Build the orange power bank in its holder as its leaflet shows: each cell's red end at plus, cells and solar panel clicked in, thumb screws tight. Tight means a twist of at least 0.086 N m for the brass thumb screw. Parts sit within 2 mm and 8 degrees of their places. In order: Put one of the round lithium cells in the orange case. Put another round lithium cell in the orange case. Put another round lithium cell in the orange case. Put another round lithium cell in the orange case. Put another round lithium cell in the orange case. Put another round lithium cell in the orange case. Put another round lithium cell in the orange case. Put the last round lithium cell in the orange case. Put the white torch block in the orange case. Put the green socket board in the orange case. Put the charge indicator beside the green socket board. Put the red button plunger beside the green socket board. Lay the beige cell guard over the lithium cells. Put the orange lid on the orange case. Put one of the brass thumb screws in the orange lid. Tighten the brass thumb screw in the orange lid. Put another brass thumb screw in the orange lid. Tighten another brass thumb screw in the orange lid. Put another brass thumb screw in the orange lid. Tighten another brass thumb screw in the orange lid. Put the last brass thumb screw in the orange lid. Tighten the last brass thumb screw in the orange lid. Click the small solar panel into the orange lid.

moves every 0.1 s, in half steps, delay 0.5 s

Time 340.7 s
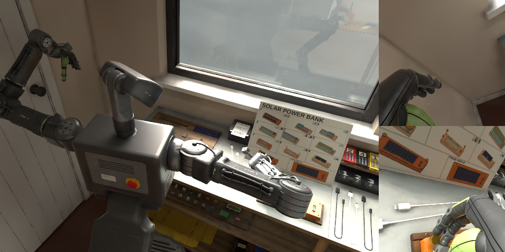C539 R590741453502600499595498531002t512538624i523562625m506549623r490543556l478542551e575661378 L363655539500600499477499403096t515512623i521394624m504394625r487393622l472396602e324654469

R506496511503606497500
R506496508501582499500e506498557
R504498507501542499500
Rt505509498i499494499m499497499
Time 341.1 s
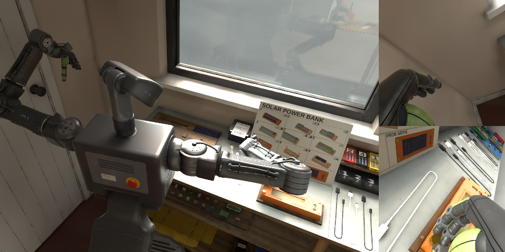C539 R589740455502600498590497456002t513539623i523564625m506549623r490543556l478542551e582664400 L362655539500600499477499403096t515512623i521394624m504394625r487393622l472396602e324654469

hold
hold
hold
Rt503509497i499493498
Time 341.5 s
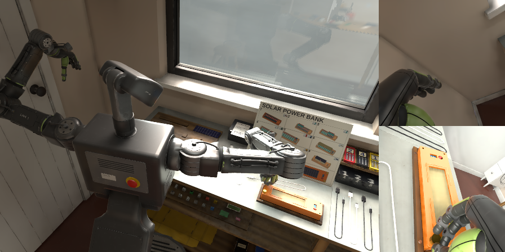C539 R589740456502600497552496415002t515540623i524565625m506550624r490543556l478542551e583664412 L362655540500600499477499403096t515512623i521394624m504394625r487393622l472396602e324654469

R506504497500500500500t501504499i500496499m500499500
R507508493t499499500i500501500m500501500
R507508493t499497500i500503500m500504500
R507506496501490499500t499496500i500505500m500507501
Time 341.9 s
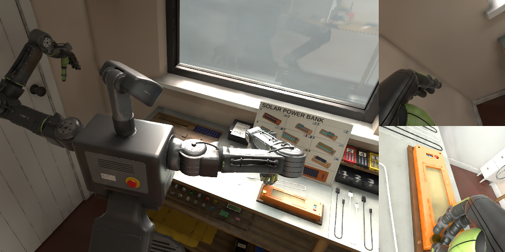C539 R589740456503600497551496414001t516541624i523565625m505548623r490543556l478542551e583664412 L362655539500600499477499403096t515512623i521394624m504394625r487393622l472396602e324654469

R507504496500452500500t499492500i500506500m500517503r500499502l500499502
R506504494500410500500t499491500i500501500m501521505r500499504l501498503
R507502496501390499500t500493500i500496500m501525506r501497505l501498506
R506504497503386500500t500498500i500494500m502524507r500499506l500499503
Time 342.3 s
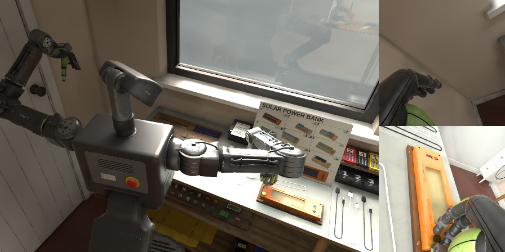C539 R589740455502600497551496414003t516538624i523566625m505546621r490543556l478542551e583664411 L362655540500600499477499403096t515512623i521394624m504394625r487393622l472396602e324654469

R501502499503386500500m501507502
R499498499501384499500m500496500r500501503l500500502e459486384
R499496499501384499500m500492499r500500502
R499496499503388500500m500494499r500500502
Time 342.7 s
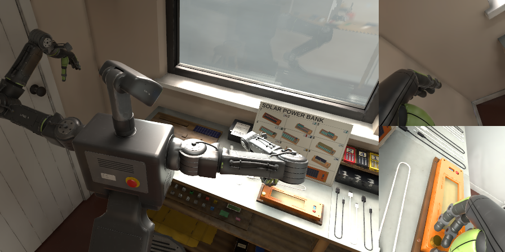C539 R590740454503600497589496454022t514529624i523569625m506563624r490541560l479540554e582664400 L362655540500600499477499403096t515512623i521394624m504394625r487393622l472396602e324654469

R500496497503400500500l500500502e461468440
R501498499503410500500
R501498501503422500500
R500496503503450500500l501499501
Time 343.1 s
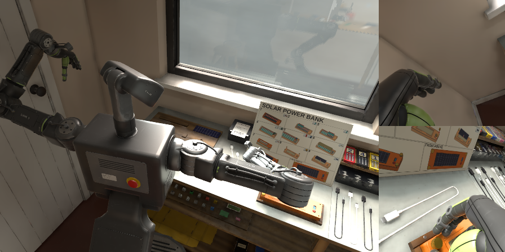C539 R591741454503600499593498537021t515530624i523564625m506568626r490541565l478540557e574660377 L363655539500600499477499403096t515512623i521394624m504394625r487393622l472396602e324655469

R500496503503472500500
R500498503500480500500e504480513
R500498500500482500500
R500498500500482500500e506476520
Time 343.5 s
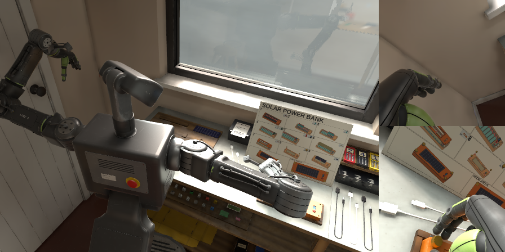C539 R591741453502600500549499587020t515530624i523564625m507565625r490541566l478540559e570651370 L363655539500600499477499403096t515512623i521394624m504394625r487393622l472396602e324654469

R500500500500480500500e509470525
R503500503500482500500
R504500501500484497500
R504498501500482497500e497520486
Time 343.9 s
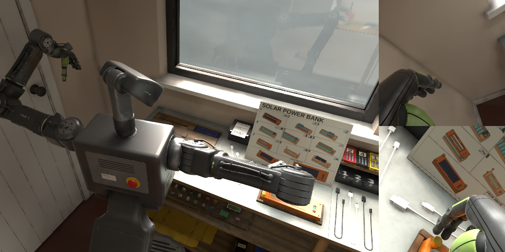C539 R591741454502600501533498594020t515530624i523564625m507565625r490540566l479539560e571646373 L363655539500600499477499403096t515512623i521394624m504394625r487393622l472396602e324655469

R501496501500480500500
R500496500500480500500
R500498500500478500500e498528487
R501500501499462499500
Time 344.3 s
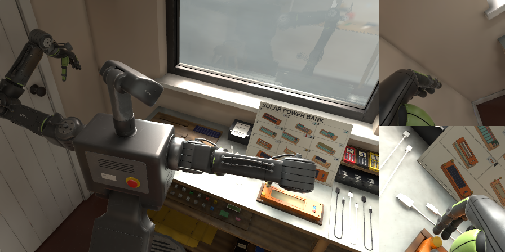C539 R591741454502600501520499598020t515530624i523564625m507565625r490540566l479539560e572642378 L363655540500600499477499403096t515512623i521394624m504394625r487393622l472396602e324654469

R501498504499442499500
R501496504500432500500
R501498504497420500500
R501500504497402500500
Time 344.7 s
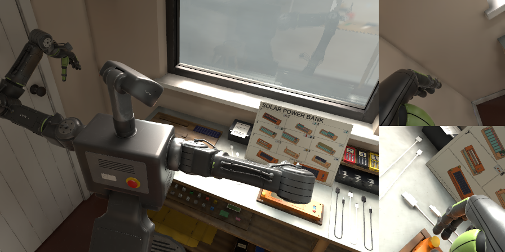C539 R591741454502600502504498600020t515530624i523564625m507565625r490540566l479539560e571648373 L363655539500600499477499403096t515512623i521394624m504394625r487393622l472396602e324654469

R500500506499390499500
R499502507499386499500
R497502506497386500500
R496502504497386500500
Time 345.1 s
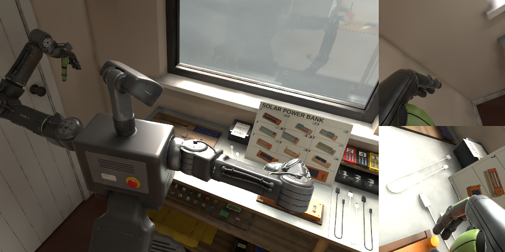C539 R591741454500600501456499590020t515530624i523564625m507565625r490540566l479539560e574658377 L363655539500600499477499403096t515512623i521394624m504394625r487393622l472396602e324654469

R497502503496386499500
R497502503496384499500
R497502500497386497500e505504566
R499500499497386497500
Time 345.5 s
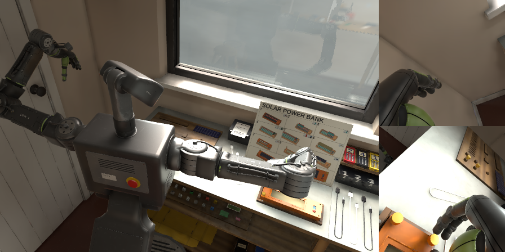C539 R591741456499600501404499527020t515530624i523564625m507565625r490540566l479539560e581663396 L363655539500600499477499403096t515512623i521394624m504394625r487393622l472396602e324654469

R500498500497414497500i500497499
R500500500499464499500
R503500500500492497500i500495499
R503500500i500494499
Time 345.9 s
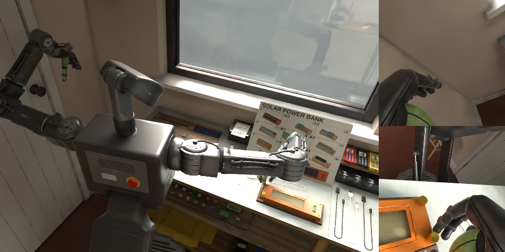C539 R591741457499600499416498446021t515530624i524566626m507565625r490540566l479539560e583665413 L363655540500600499477499403096t515512623i521394624m504394625r487393622l472396602e324654469

Ri499496499m500499500
R501502496500502500500t500504500i499498499m500495500
R500502489499504501500
R501502487499506501500t500504500i500499500m500495500
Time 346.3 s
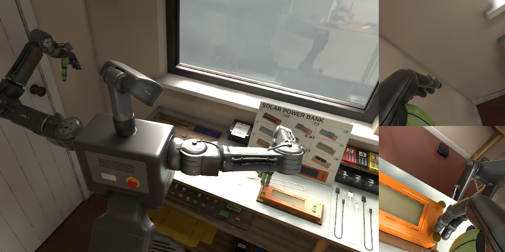C539 R591740457500600498442498418021t515530624i524567626m507565625r490540566l479539560e583665417 L363655540500600499477499403096t515512623i521394624m504394625r487393622l472396602e324654469

R500502492499506499500t500504500m500501500
R500500497499504499500i500501500
R501500499500504500500t500504500
R501500499500530500500t501502499i500497499m500497499
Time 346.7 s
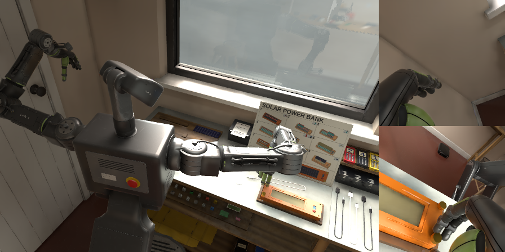C539 R591740456499600497442497419016t515532624i524566625m506561625r490540566l479539560e583665416 L363655540500600499477499403096t515512623i521394624m504394625r487393622l472396602e324654469

R500498497500570500500t501506497i499495499m500494498r500500498l500501498
R500498497500596500500t501509496i499494499m499493498r500500497l501500497
R501498496501604499500l501500497
R501498496501604499500m500497499r500500497l501500497
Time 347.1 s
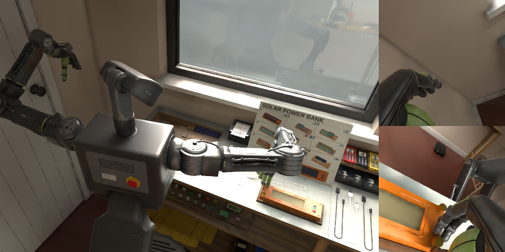C539 R591741455499600496439497421014t515535624i524566625m507562625r490540566l479539560e583666416 L363655540500600499477499403096t515512623i521394624m504394625r487393622l472396602e324654469

R500498494503604500500i500497499r500500497
R500496494503604500500l500500498
R499496496500604500500m500497499r500500497l500500498e476482410 Le499500501
R499498496500604500500
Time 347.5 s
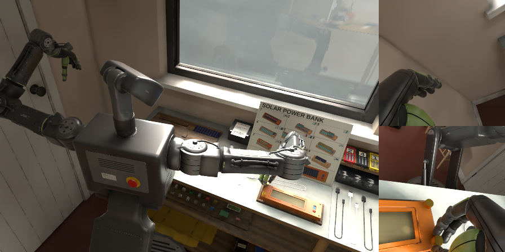C539 R591741455498600497404498472008t515537623i523562625m506558624r490540563l479539557e583665408 L363655540500600499477499403096t515512623i521394624m504394625r487393622l472396602e324654469

R497498497503606500500t502507498r500501497l500501498
R497498497503604500500
R497498497501600499500
R497498500501582499500i499496499r500501498l500501499
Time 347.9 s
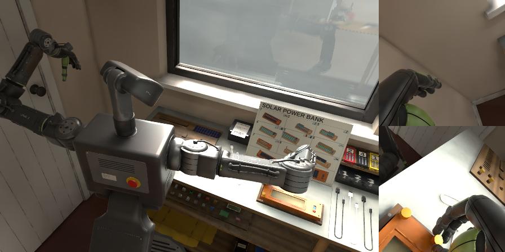C539 R591741454498600499412499548008t514538623i524562625m506559625r490540560l479539554e580662391 L363655540500600499477499403096t515512623i521394624m504394625r487393622l472396602e324654469

R497496503503548500500
R497496503501524499500
R500498503501518499500t501506498i499497499r499501499l500501499
R499496501500516500500t501504499i499498499m500498499
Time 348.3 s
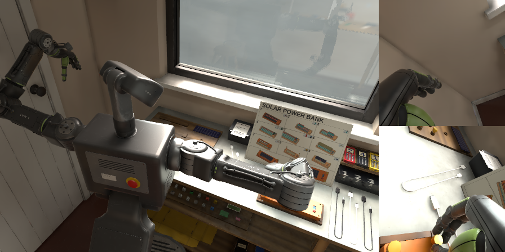C539 R591742453499600500471499596008t515538623i524563625m506558625r490541558l479540553e573656374 L363655539500600499477499403096t515512623i521394624m504394625r487393622l472396602e324654469

R499496501500516500500m500499500
R499498501500516500500
R499498501500516500500i500498500e500484506
R499498501500516500500
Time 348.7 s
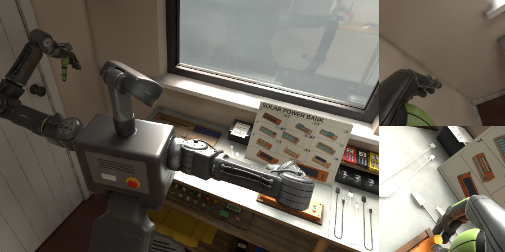C539 R591741453500600501497499600008t515537623i523562625m506558625r490542556l478541551e571651373 L363655539500600499477499403096t515512623i521394624m504394625r487393622l472396602e324654469

R500498500500516500500e503476514
R499498501500516500500t502507498i500498499m500498499e504476518
R499498501500516500500t501505498m500499499e503480514
R496498501500518500500t502506499e500492506
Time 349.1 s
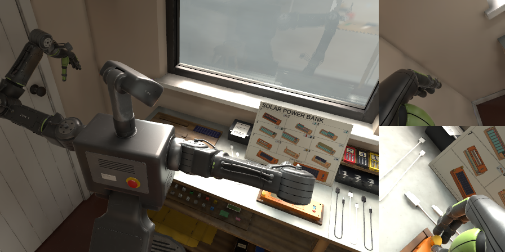C539 R591741454500600501509499600009t514536624i523562624m506558625r490542556l478542551e571647374 L363655539500600499477499403096t515512623i521394624m504394625r487393622l472396602e324654469

R494496503500520500500t502507499i499497500m500499500
R497496503500524500500t503508498m500498499r500501500
R499496504501526501500t503509497i499496499m500497499
R499496504500528500500e494530480
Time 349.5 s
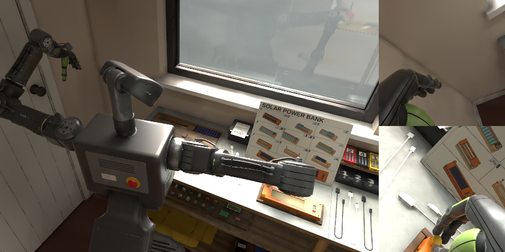C539 R591741453501600501521499598008t514536623i524562624m506557624r490542556l478542551e572642377 L363655539500600499477499403096t515512623i521394624m504394625r487393622l472396602e324654469

R499496504500528500500t503510497i500495498m500496499
R499496507500526500500
R499496507500526500500t504511497m499497499
R497496506500538500500i499496499m499498499
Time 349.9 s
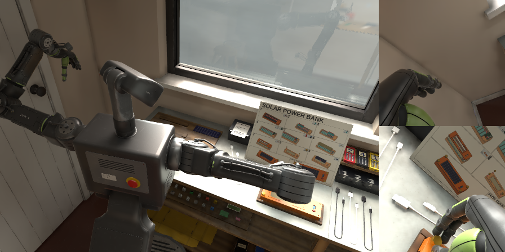C539 R591741453501600501538498593008t514537624i523562625m507558624r490543556l478542551e570648372 L363655539500600499477499403096t515512623i521394624m504394625r487393622l472396602e324654469

R496496507500568500500
R497496509500594500500
R499496510500602500500t505511497m500499500
R500496511500604500500
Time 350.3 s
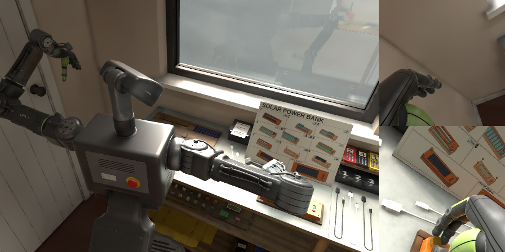C539 R591741454502600501556498583007t513536624i524560624m506556624r490543556l478542551e570653369 L363655539500600499477499403096t515512623i521394624m504394625r487393622l472396602e324654469

R499496513499606499500
R500496511499604499500t506512496
R502498513499604499500
R502498513500606500500
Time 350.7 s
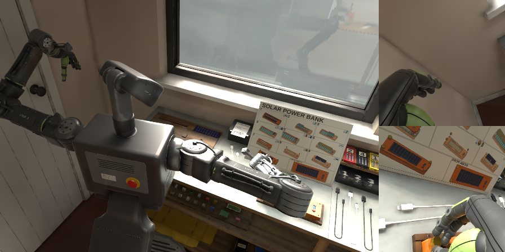C539 R590741454502600501593498536007t513536624i523560624m506556624r490543556l478542551e574660377 L363655539500600499477499403096t515512623i521394624m504394625r487393622l472396602e324654469

R503496511500606500500m500496498
R504496510500590500500
R504498507499548501500
R504498504499514501500t504508498m501493497
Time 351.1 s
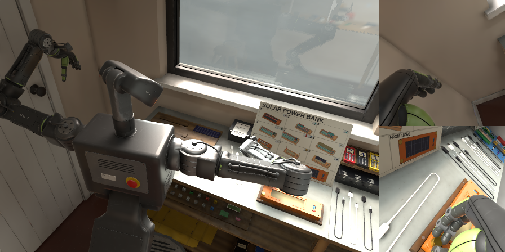C539 R590741455503600499591497459007t513536624i523560624m506558625r490543556l478542551e582663399 L362655539500600499477499403096t515512623i521394624m504394625r487393622l472396602e324654469

hold
Rt501507498
R503500503t500504498i499498499m500495498
R504504496t500501500i500499500m500499500
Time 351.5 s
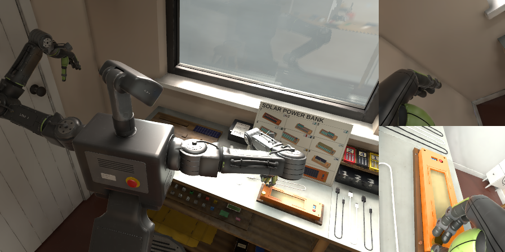C539 R590740456503600497552496415007t516539623i523561625m505561626r490543556l478542551e583665411 L362655540500600499477499403096t515512623i521394624m504394625r487393622l472396602e324654469

R504504493t500498500i500502500m499502500
R504504493t500497500i500504500m500504500
R503504494499480501500i500505500m500504500
R500500494499436501500i500501500
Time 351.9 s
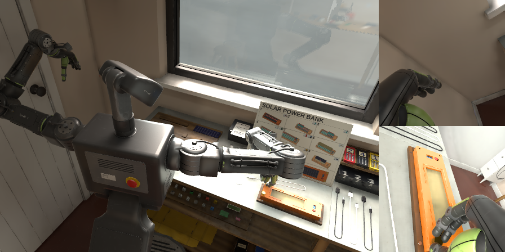C539 R590740456503600497551496414007t516538624i523561624m506561626r490543556l478542551e583665411 L362655539500600499477499403096t515512623i521394624m504394625r487393622l472396602e324654469

R497498494499400501500i500498500
R497498494500384500500i500497500
R499498493500384500500e475492391 Le499500501
R499498493500384500500
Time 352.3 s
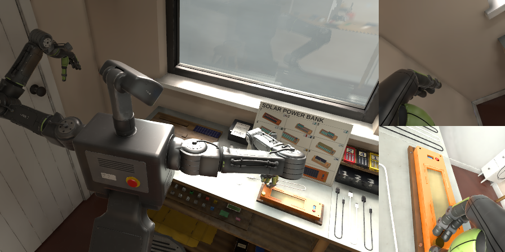C539 R591741455503600497556496417015t516534624i523564624m506564626r490543556l478542551e583665410 L363655540500600499477499403096t515512623i521394624m504394625r487393622l472396602e324654469

R500498494500384500500
R501498496500382500500t499502499
R503498497501390499500
R504496499501414499500t499502499e471470458
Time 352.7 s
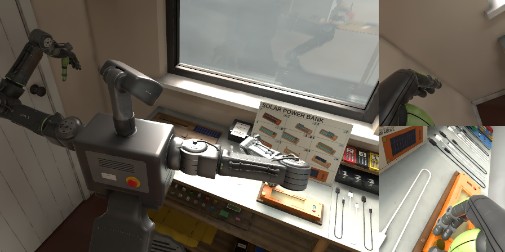C539 R591741454503600499598497483016t517532624i523562624m506565626r490543556l478542551e580663392 L363655540500600499477499403096t515512623i521394624m504394625r487393622l472396602e324654469

R504496499500430500500t499502499
R503498500501438501500t500502499
R503498500503450500500
R503498503503470500500t500502500
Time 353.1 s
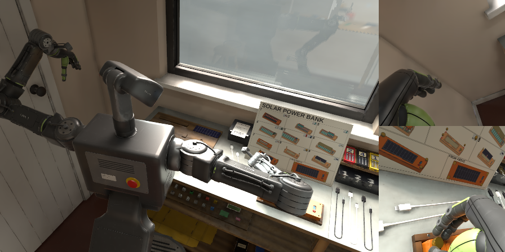C539 R590742454502600500578498563015t517533624i523562624m506565626r490543556l478542551e571657371 L363655539500600499477499403096t515512623i521394624m504394625r487393622l472396602e324654469

R503498503501484501500e504484513
R501498501500488500500
R500500500500488500500
R500500500500488500500
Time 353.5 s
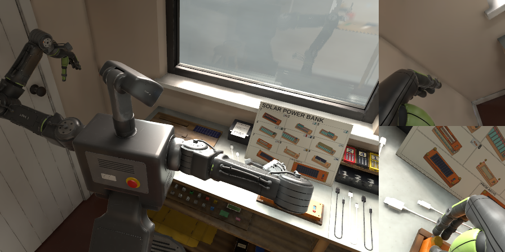C539 R591741453502600501541498591014t516534623i523562625m506565626r490543556l478542551e570649371 L363655539500600499477499403096t515512623i521394624m504394625r487393622l472396602e324654469

R501500499500488500500e510454541
R500500500500488500500i500499500
R503500500500490500500t500501500e512446568
R506500500500490500500e509448573
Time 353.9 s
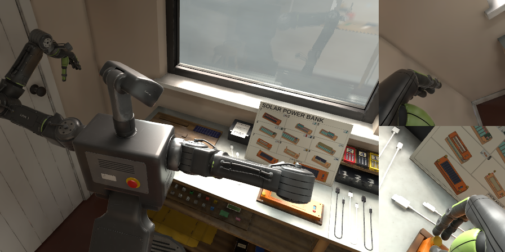C539 R591741453502600501530498595014t516535623i523562625m506565626r490543556l478542551e571645374 L363655539500600499477499403096t515512623i521394624m504394625r487393622l472396602e324654469

R500502500500488500500e508458575
R494502500499486501500
R497500500499486501500i500498500
R499500499500486500500t501501500i500499500e503494520
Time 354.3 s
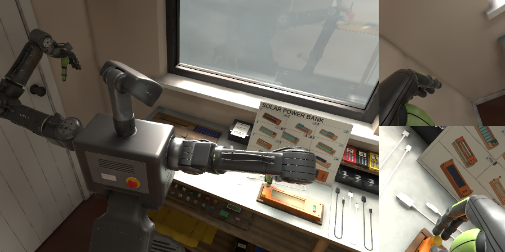C539 R591741454502600502521498598014t516535623i524562625m506565626r490543556l478542551e573635385 L363655539500600499477499403096t515512623i521394624m504394625r487393622l472396602e324654469

R499500499500488500500
R500500500500488500500
R501498499500488500500
R501498499500488500500
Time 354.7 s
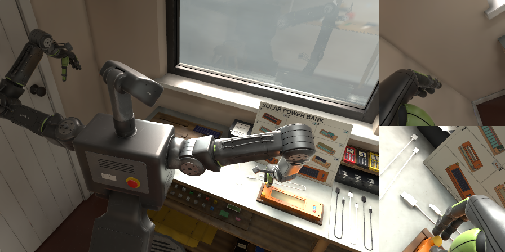C539 R591741454502600501511498599014t516534624i523562625m506565626r490543556l478542551e574628398 L363655540500600499477499403096t515512623i521394624m504394625r487393622l472396602e324654469

R500498500500478500500t500501499i500500499
R501498501500446500500
R501500501500418500500
R500500500499402501500
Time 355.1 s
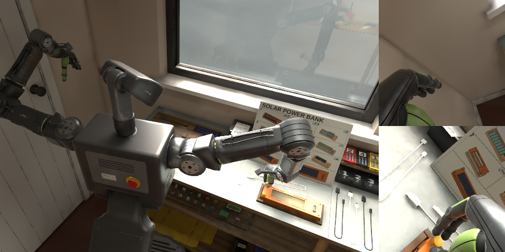C539 R591741454502600502502498600014t517534624i524562625m506565626r490543556l478542551e575627402 L363655539500600499477499403096t515512623i521394624m504394625r487393622l472396602e324654469

R500500500499392501500
R500500500499386501500e509540568
R500500500500384500500
R500498503500384500500e497532578
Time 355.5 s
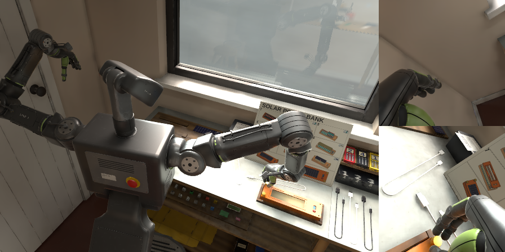C539 R592741455501600502464499593014t517534623i524562624m506565626r490543556l478542551e576628412 L363655539500600499477499403096t515512623i521394624m504394625r487393622l472396602e324654469

R499498504500386500500t500500501
R497498503499420501500t499497501i500500501m500501500r500499501l500500501
R499498501499466501500
Rr500500501
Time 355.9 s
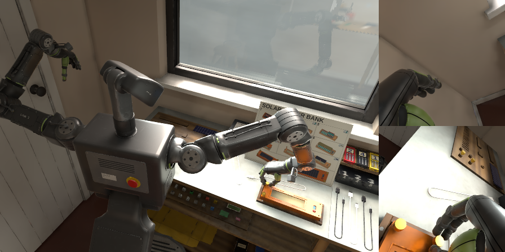C539 R591741455500600500406499535014t517535623i524562624m506565626r490543556l478542551e577636426 L363655540500600499477499403096t515512623i521394624m504394625r487393622l472396602e324654469

Rr500500502l500500501
Rt499498500i500501500m500499499l501497503
Ri500502500r500498506l501499503
Rt499504500i500496500m501493499r500498508l501498507
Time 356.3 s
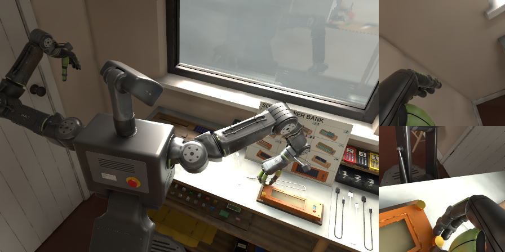C539 R591741456499600498403499478016t516533624i524562625m506566626r490542557l478542552e575639438 L363655540500600499477499403096t515512623i521394624m504394625r487393622l472396602e324654469

R499496499501502499500t500504500i500496500m501495499
Rm500495500
R500496500500502500500t500504500i500501500m500495500
R500498500500504500500t500499500
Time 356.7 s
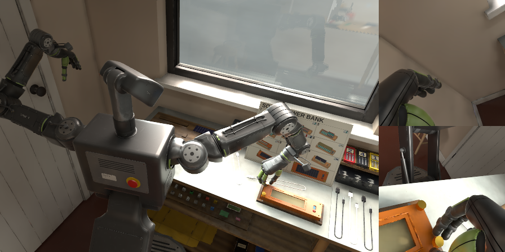C539 R591741456499600498402499478018t515531624i524563625m506565625r490542560l478540554e575639438 L363655540500600499477499403096t515512623i521394624m504394625r487393622l472396602e324654469

Rt500501500i500499500m500500499
R500498497500516500500t500505499i499495499m500499499r500500499l501500499
R500498497500554500500t501507498m500498498r500500497l501500497
R501498496501586499500e511484440
